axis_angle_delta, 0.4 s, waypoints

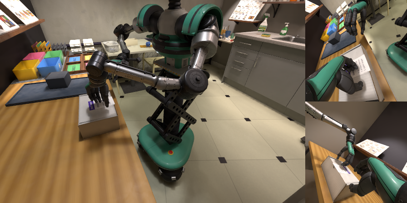R 407 -52 955, 58 41 -71, 56 43 70, 40, tips 15 20 124, 21 74 125, 4 74 125, -13 74 121, -28 76 109. L 507 108 931, 0 10 -100, -1 100 10, 44, tips 16 -22 124, 21 -79 125, 4 -82 125, -12 -83 121, -28 -85 109. Base. Camera 630 656 1291, -47 -68 -57, -82 57 0

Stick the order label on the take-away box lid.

right position: 0.4 7.2 -2.2; rotation: 0.14 -0.26 -0.95 23.8; gripper: 3.2; thumb: 0.0 0.4 0.0; index: 0.0 -0.2 0.0; middle: 0.0 -0.1 0.0; ring: 0.0 -0.2 0.0; little: 0.0 -0.2 0.0
left position: 2.9 4.7 -0.5; rotation: 0.37 -0.01 0.93 6.6; gripper: 5.8; thumb: -0.1 1.1 0.0; index: 0.0 -0.4 0.0; middle: 0.0 -0.1 0.0; ring: 0.0 -0.1 0.0; little: 0.0 -0.1 0.0
base: 0.0 0.0 0.0
